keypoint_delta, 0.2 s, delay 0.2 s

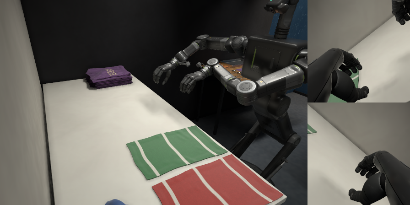R 55 473 1246, -34 91 -24, -74 -42 -53, 40, tips 15 19 124, 21 74 125, 4 75 126, -13 75 122, -28 77 109. L 201 474 1120, -37 91 -19, 81 42 42, 41, tips 15 -19 124, 21 -74 125, 4 -75 125, -13 -75 122, -28 -77 109. Base. Camera 1442, 1 45 89, 100 -2 0

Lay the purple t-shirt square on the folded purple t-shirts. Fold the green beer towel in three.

R499500500497499498504503503t500500500i500500500m500501499r500500500l500500500 L499500500504503502497499499t500500500i500500500m500500500r500500500l500500500 B490516508
